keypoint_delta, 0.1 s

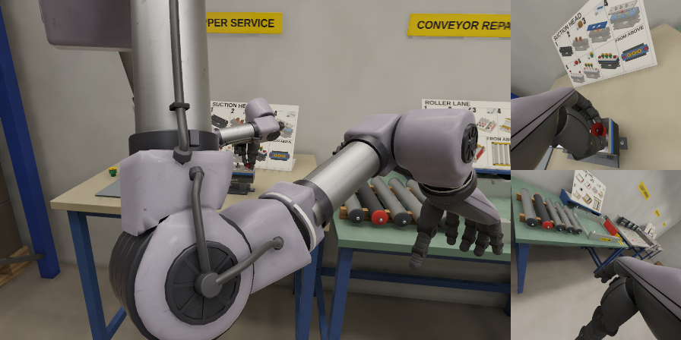R 299 278 418, 0 100 0, 87 0 50, 96, tips 15 -12 123, 26 105 124, 5 106 125, -16 106 122, -40 102 103. L -11 341 1032, 0 100 -1, 38 -1 -92, 19, tips 14 -30 124, 22 -64 125, 5 -63 124, -11 -40 60, -27 -38 55. Base. Camera 444, 1 33 94, 100 -2 0

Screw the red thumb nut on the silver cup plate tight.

R500500500500500501500500501t500500500i500500500m500500500r500500500l500500500 L499499501485500514518500489t505466485i498520492m500513493r500499498l500500499 B500500500
